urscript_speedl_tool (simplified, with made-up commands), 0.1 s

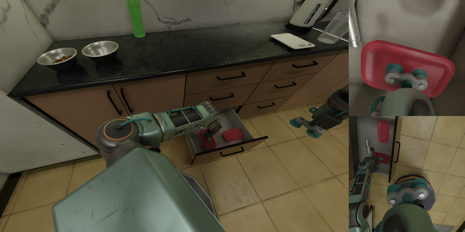R 412 322 186, 0 100 0, 64 0 -77, 40. L 276 892 418, 0 100 -1, 24 -1 -97, 0. Camera 1096, 0 81 59, 100 0 0

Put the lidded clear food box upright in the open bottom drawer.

right: speedl(in_tool([0.000, 0.000, 0.000, 0.00, 0.00, 0.00]), a=5)
right: rq_move(0)
left: speedl(in_tool([0.002, 0.000, 0.015, 0.00, 0.00, 0.00]), a=5)
left: rq_move(255)
